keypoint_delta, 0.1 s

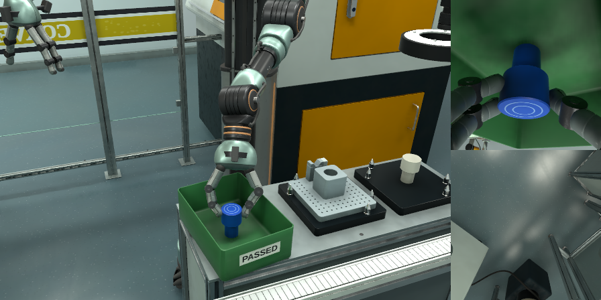R -455 289 967, 0 100 0, 90 0 -43, 126, tips 0 -75 146, 12 74 147, -12 74 147. L 13 537 722, -7 84 -54, 100 2 -9, 36, tips 0 26 144, 12 -26 146, -12 -27 146. Camera 602, 0 48 88, 100 0 0

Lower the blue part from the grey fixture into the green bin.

R500500500 L500502500486500502515501499t500476491i500518495m500520494
